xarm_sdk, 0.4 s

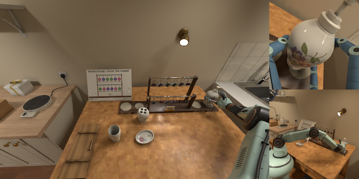R 658 -487 112, 96 1 -28, 1 -100 -1, 84, tips 0 -63 146, 41 24 146, -35 19 146. Base. Camera 55 207 684, 79 -3 -61, -4 -100 0
arm.set_servo_cartesian([658.4, -486.7, 112.1, -178.3, -73.7, -1.0])
arm.set_gripper_position(503)
arm.move_thumb(0.0, -62.7, 145.8)
arm.move_index(41.3, 24.4, 146.2)
arm.move_middle(-34.6, 19.0, 145.9)
base.move(0.0, 0.0, 0.0)

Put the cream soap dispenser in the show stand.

arm.set_servo_cartesian([659.0, -502.0, 110.2, -186.4, -72.8, 10.8])
arm.set_gripper_position(410)
arm.move_thumb(0.0, -25.3, 141.6)
arm.move_index(23.2, -4.5, 138.2)
arm.move_middle(-18.2, -5.4, 136.9)
base.move(0.0, -0.1, 0.0)
